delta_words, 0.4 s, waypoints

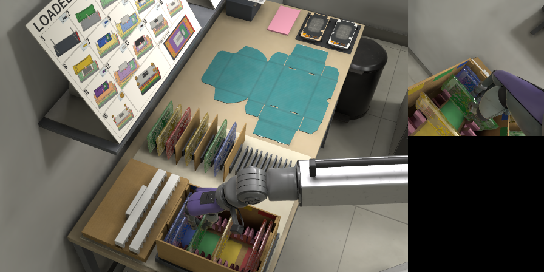R -14 1097 609, -2 100 3, -98 -2 21, 8, tips 16 37 123, 23 62 123, 6 58 124, -8 28 65, -17 31 56. Base. Camera 1205, 0 77 63, 100 0 0

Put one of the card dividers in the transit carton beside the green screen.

R right 0 open 10t500494500i500503500m500505500r500500503l500500505 B500500500
